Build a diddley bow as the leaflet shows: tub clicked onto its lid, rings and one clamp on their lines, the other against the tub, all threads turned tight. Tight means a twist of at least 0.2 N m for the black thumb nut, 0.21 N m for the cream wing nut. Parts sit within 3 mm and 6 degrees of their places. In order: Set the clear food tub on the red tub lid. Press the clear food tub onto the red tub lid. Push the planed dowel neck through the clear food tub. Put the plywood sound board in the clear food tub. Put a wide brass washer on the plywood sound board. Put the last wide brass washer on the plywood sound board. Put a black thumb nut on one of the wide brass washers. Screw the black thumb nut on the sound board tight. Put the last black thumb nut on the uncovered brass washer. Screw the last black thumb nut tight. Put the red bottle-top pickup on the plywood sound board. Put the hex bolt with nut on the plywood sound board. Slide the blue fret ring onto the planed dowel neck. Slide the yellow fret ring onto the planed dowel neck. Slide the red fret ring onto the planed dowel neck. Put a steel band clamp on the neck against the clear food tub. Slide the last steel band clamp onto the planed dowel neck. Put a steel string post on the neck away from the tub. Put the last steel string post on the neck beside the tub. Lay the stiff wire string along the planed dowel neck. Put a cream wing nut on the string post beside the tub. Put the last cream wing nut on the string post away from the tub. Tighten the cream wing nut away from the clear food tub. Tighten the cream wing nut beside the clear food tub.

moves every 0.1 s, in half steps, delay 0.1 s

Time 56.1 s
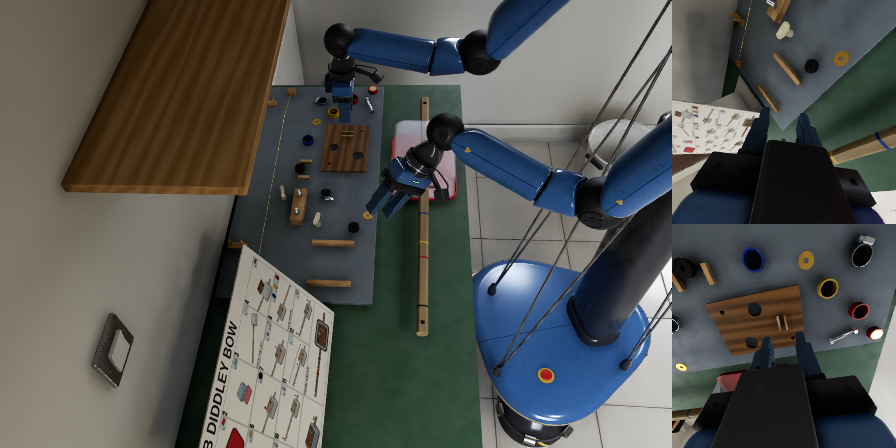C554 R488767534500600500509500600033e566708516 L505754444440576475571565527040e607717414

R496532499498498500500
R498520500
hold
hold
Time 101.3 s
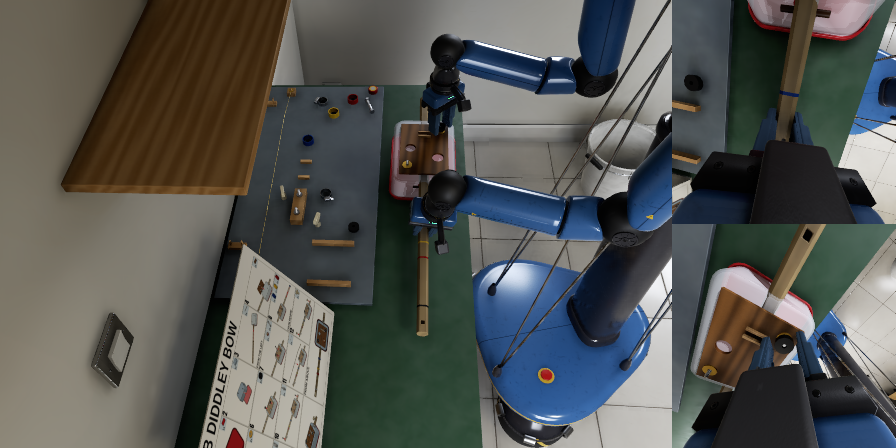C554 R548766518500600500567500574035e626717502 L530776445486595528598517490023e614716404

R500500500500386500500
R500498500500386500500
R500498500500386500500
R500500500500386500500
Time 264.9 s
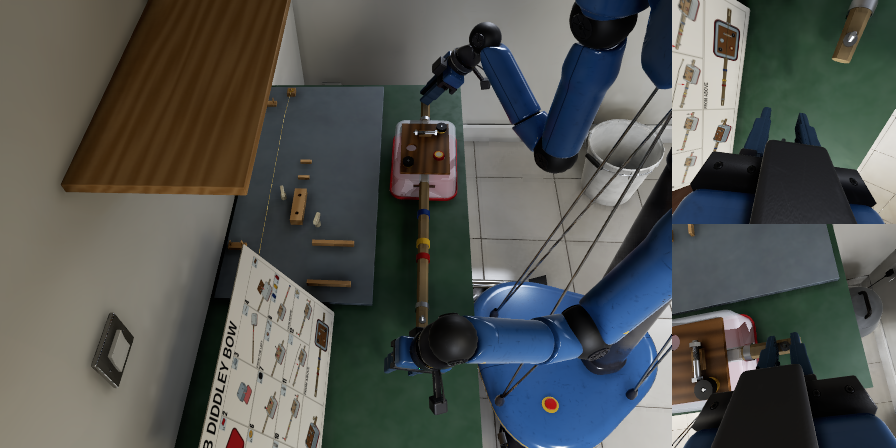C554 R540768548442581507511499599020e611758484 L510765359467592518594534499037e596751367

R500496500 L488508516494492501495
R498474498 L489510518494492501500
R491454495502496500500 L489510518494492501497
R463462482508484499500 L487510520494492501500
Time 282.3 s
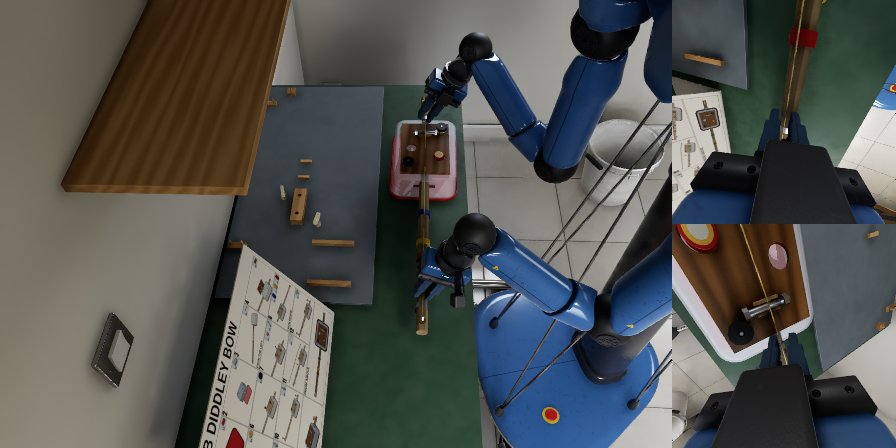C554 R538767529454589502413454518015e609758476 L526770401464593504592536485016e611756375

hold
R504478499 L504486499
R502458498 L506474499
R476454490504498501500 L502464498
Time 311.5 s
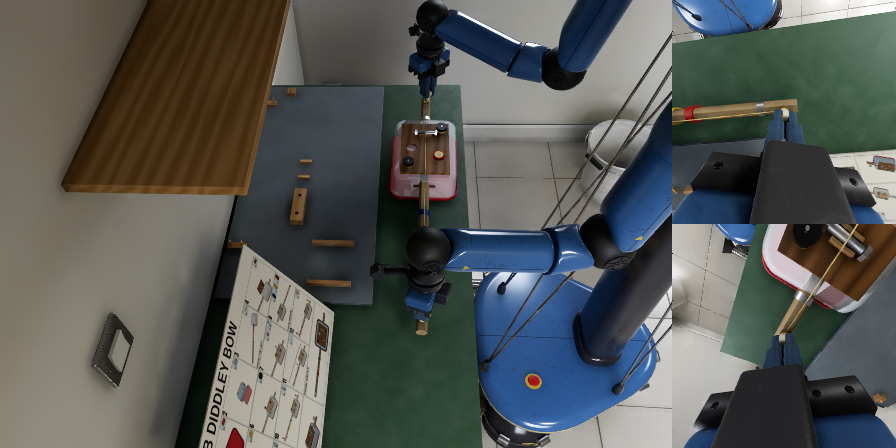C554 R542764548500600499416499446007e611717509 L525765386501600500462500407007e603717393

hold
R500500500 L502498500
hold
L502500498
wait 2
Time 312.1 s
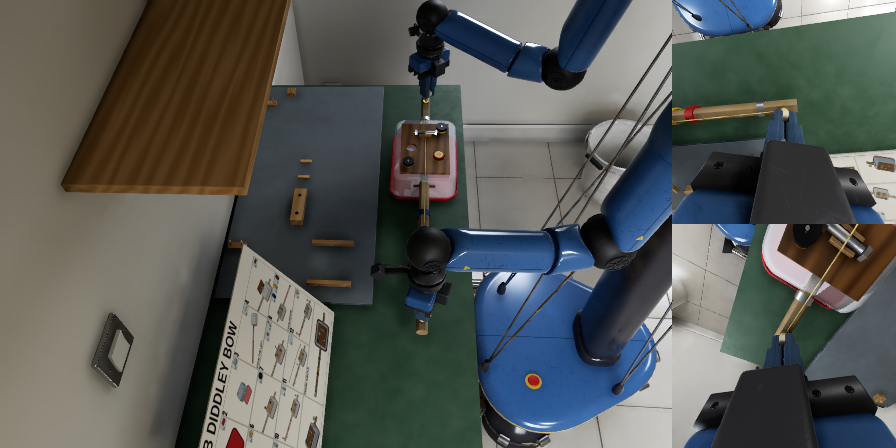C554 R542764548499600499416499446007e611717509 L525765385501600500462500407007e603717393

hold
R500500500502508500500 L500500500500508500500
R500500500502546498500 L500500500500546502500
R502498500500586498500 L500498498500588502500
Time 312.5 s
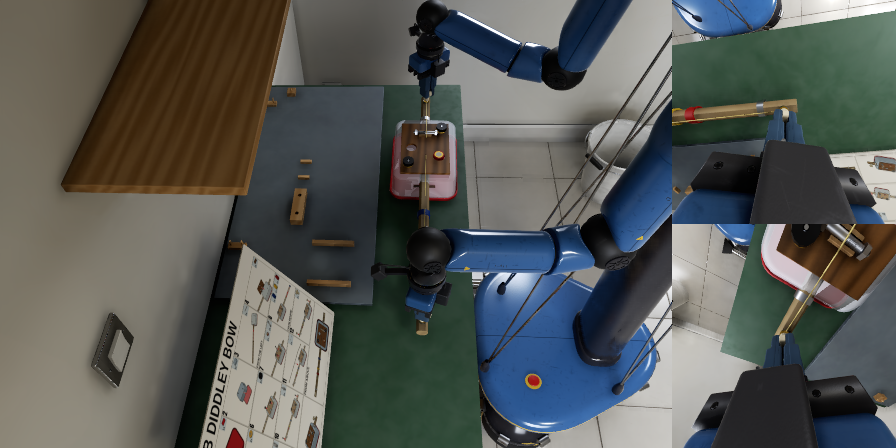C554 R542764548500600500412500452007e611717509 L525765385500600500455500411007e604717393

R502498500500604500500 L500498498500606500500
R502500498500610500500 L498500500498608500500
R502500498500610500500 L498500500498608500500
R500500498500608500500 L500500500500610500500
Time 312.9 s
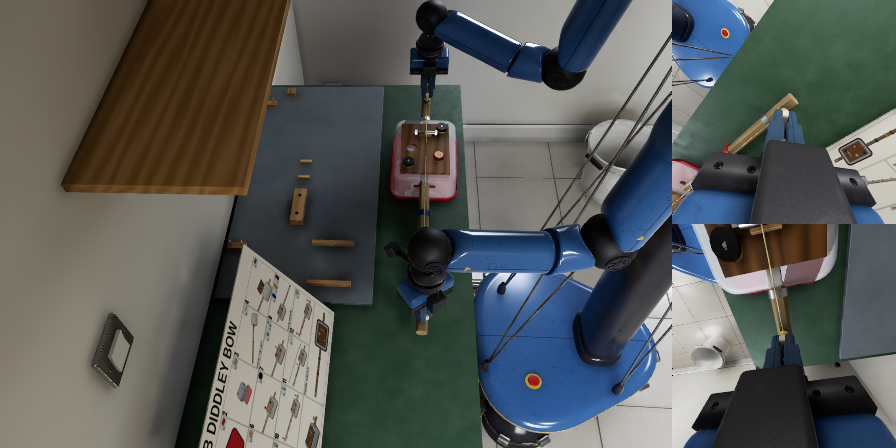C554 R542764548500600500404500529007e611717509 L525765385500600500405500469007e604717393

R500500500500608500500 L500500500500610500500
R500500500500608498500 L500500500500610500500
R500500500500608500500 L500498500500608500500
R500500498500610500500 L500500502500608500500
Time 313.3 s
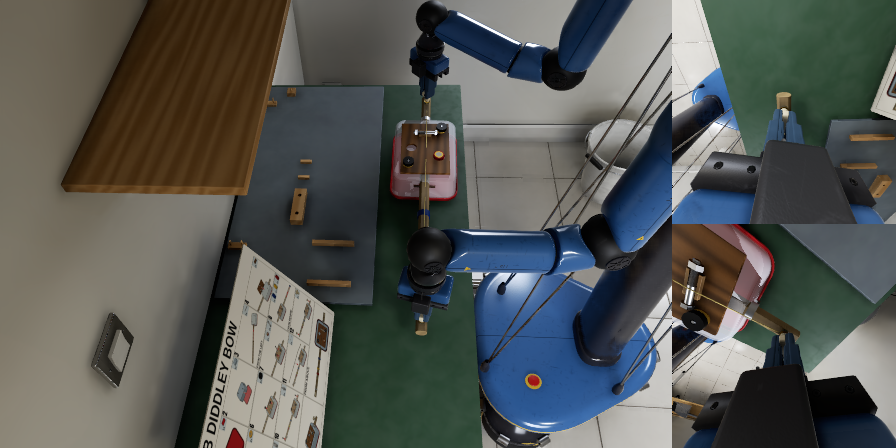C554 R542764548501600500457500590007e611717509 L524765385500600500413500550007e604717393

R500500498500610500500 L500500502500610500500
R500498500500608500500 L500500502500610498500
R500498498498608500500 L500500502502610498500
R498500498498610500500 L500500502502608500500
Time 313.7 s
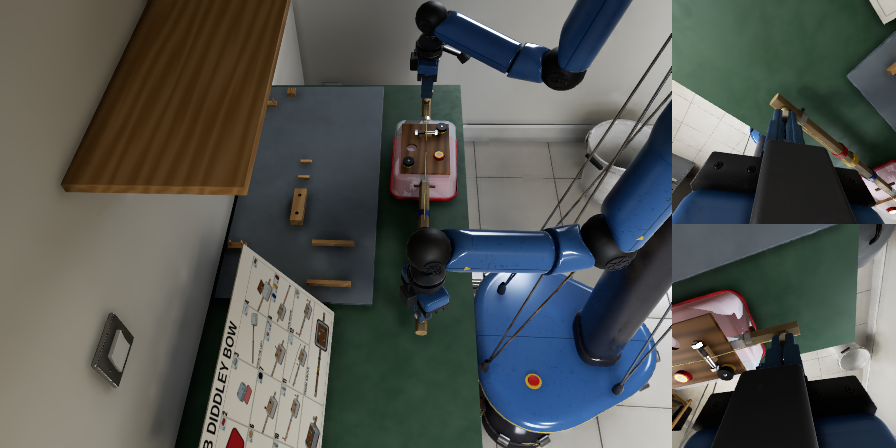C554 R542764548500600500538500593007e611717509 L524765385500600500478500598007e603717393

R498500498498610500500 L503498504502608500500
R500500498498608502500 L503500504500610500500
R500500498498608502500 L501500504502610500500
R500500498498610500500 L500500502502610500500
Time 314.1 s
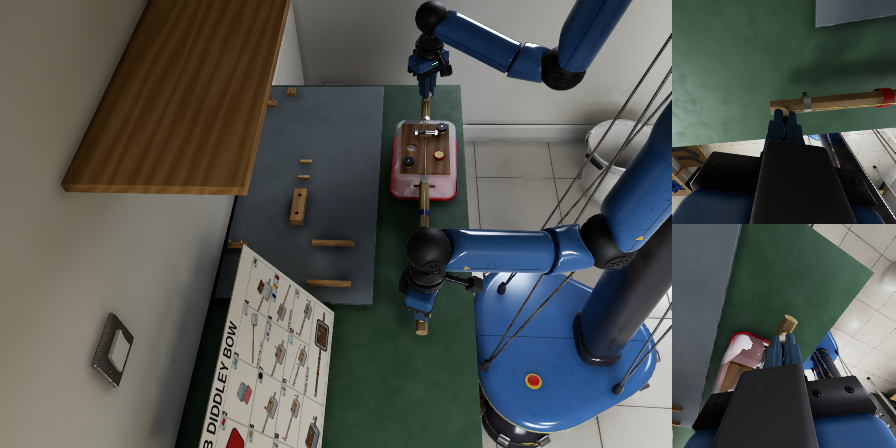C554 R542764548500600500590500544007e611717509 L525765385500600499549501587007e603717393

R500500500498610500500 L502500502502610500500
R500500500498608500500 L502500502500608500500
R500500500500608500500 L502500502500608498500
R500500500500610500500 L502500502500610498500
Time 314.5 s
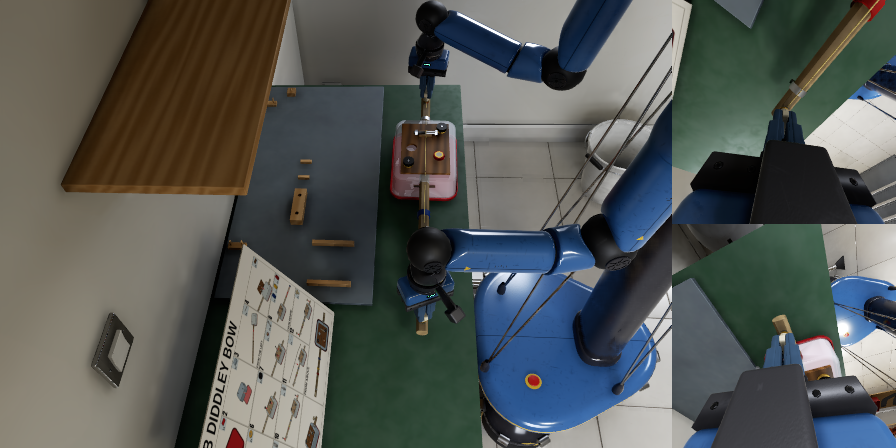C554 R542764548500600500589500454007e611717509 L525765386500600500599500513007e604717393

R500500500500610500500 L502500502502610500500
R500500500500610500500 L500500500502610500500
R502500500500610500500 L500500500500610500500
R502500502500600502500 L500500500500600500500
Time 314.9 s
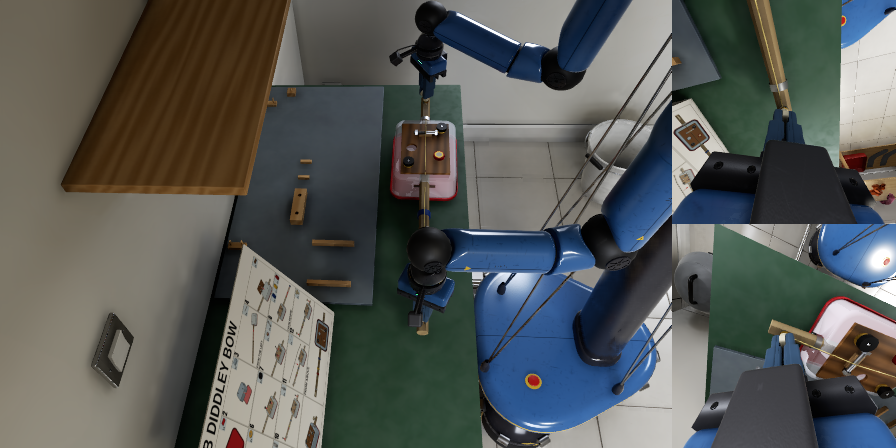C554 R542764548500600500525500403007e611717509 L525765386500600500576500435007e604717393

R500500502500562502500 L502500500500562500500
R500500502500522500500 L502500500500522500500
hold
hold
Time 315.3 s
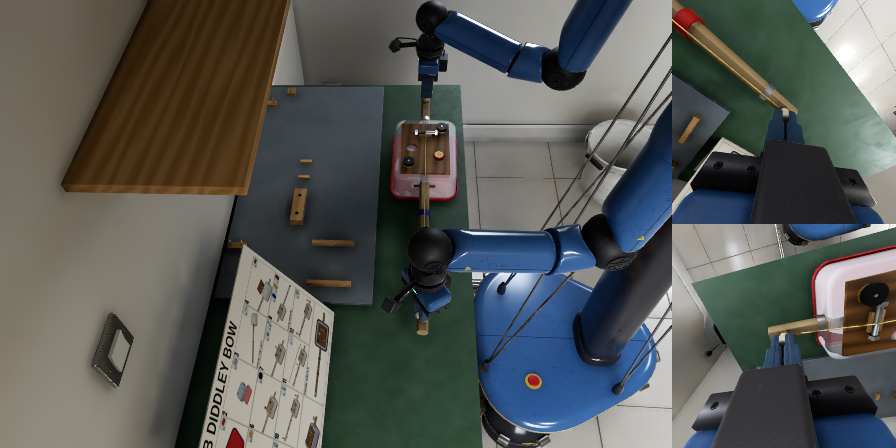C554 R542764548500600500487500401007e611717509 L525765386500600500546500411007e604717393

R500500500502500500535 L500500500500500500535
hold
R500500502500500500500
hold
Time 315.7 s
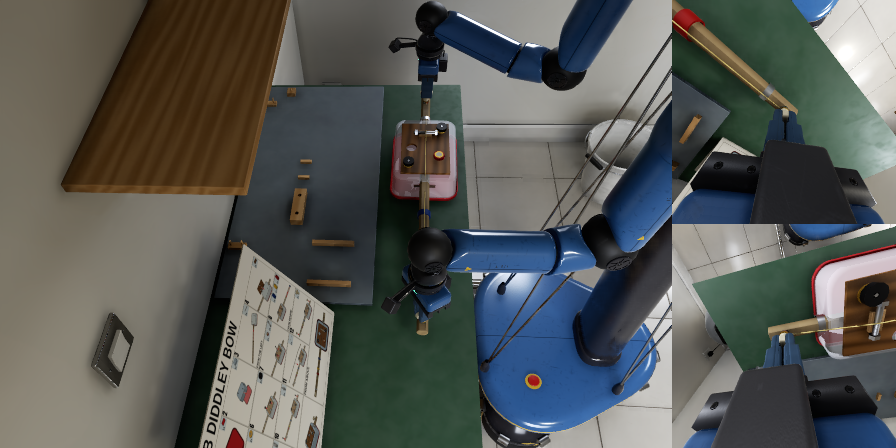C554 R542765548500600500487500401021e611717509 L525765386500600500546500411007e604717393

hold
L500498500
hold
hold
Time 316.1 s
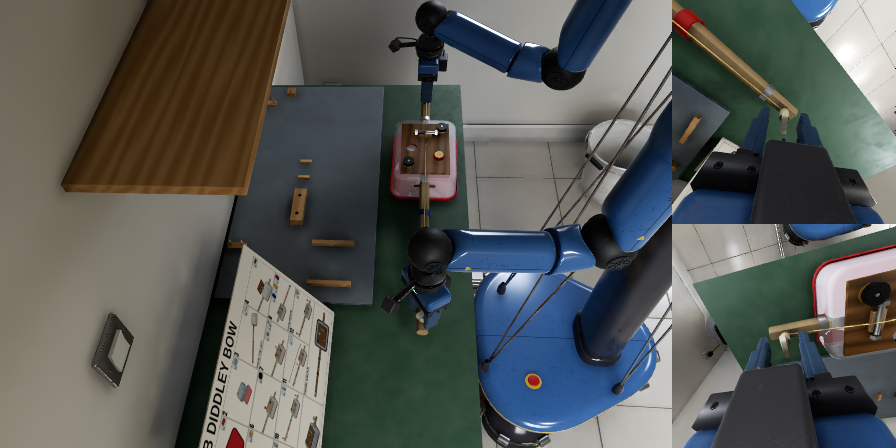C554 R542765548500600500487500401042e611717509 L525765386500600500546500411042e604717393

R500498498500494500500 L500500500500492500500
R502498498500458500500 L500498500500456500500
R502498500500418500500 L498496500500418500500
R500498500500400500500 L498498498500402498500
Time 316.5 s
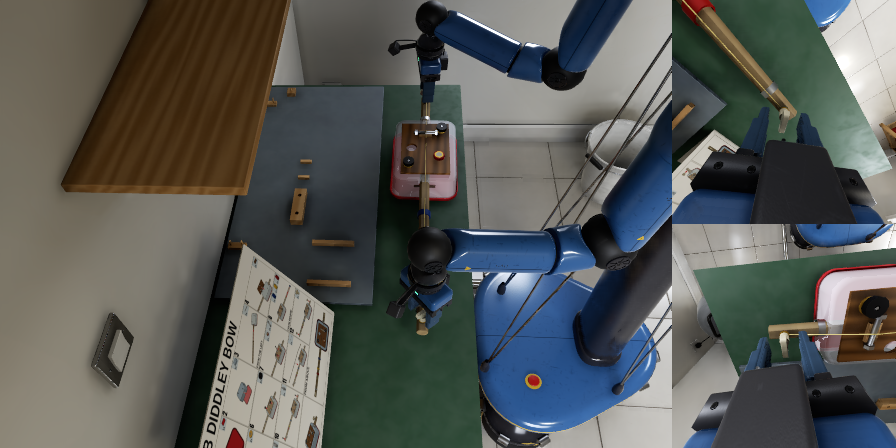C554 R542764548500600500510500400042e611717509 L525765386500600500565500424042e604717393

R500498500500398500500 L500500500500398498500
R500498500500398500500 L500500500500398500500
R500500500500396500500 L500500500500398500500
R500500500500398500500 L502500500500398500500
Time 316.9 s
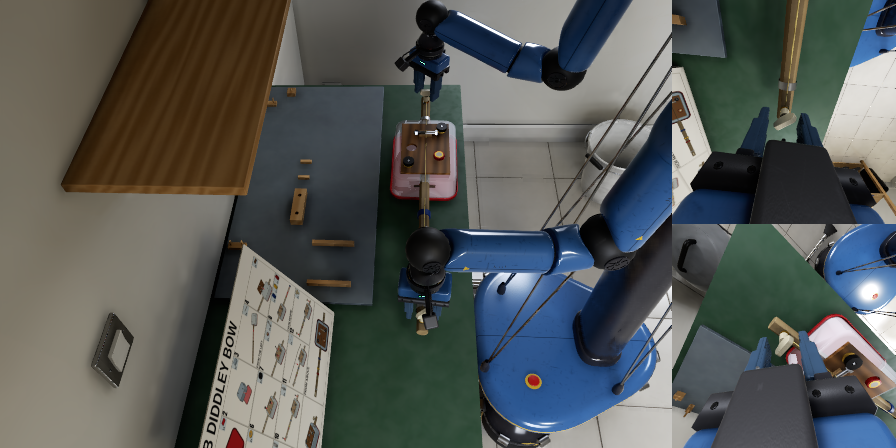C554 R542764548500600500583500444042e611717509 L525765385500600500600500501042e603717393

R500500500500398500500 L502498500500396500500
R500498500500398500500 L500498500500396500500
R500498500500398500500 L500500500500398500500
R500500500500396500500 L500500500500398500500
